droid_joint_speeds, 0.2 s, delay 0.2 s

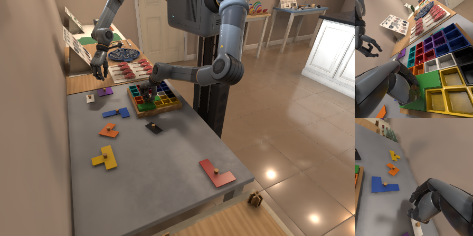R joints 25 91 -63 105 -86 14 162, 453 -302 164, 0 0 -100, 87 50 0, 15, tips 16 31 123, 25 62 125, 6 62 125, -13 40 67. L joints 34 37 -93 112 10 -40 25, 309 -70 72, 9 3 -100, -20 98 1, 13, tips 17 -31 123, 25 -60 125, 6 -61 123, -14 -43 57. Torso joints 888. Base. Camera 801 772 674, -50 -62 -61, -77 63 0

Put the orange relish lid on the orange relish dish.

[0.00, 0.00, 0.00, 0.00, 0.00, 0.00, 0.00, 0.84, 0.000, 0.000, 0.000, 0.000, 0.000, 0.000, 0.000, 0.000, 0.000, 0.000, 0.000, 0.000, 0.11, 0.10, 0.03, 0.24, 0.10, -0.13, 0.04, 0.68, 0.000, 0.000, 0.000, 0.000, 0.000, 0.000, 0.000, 0.000, 0.000, 0.001, 0.003, 0.013, 0.000, 0.000, 0.000, 0.00]
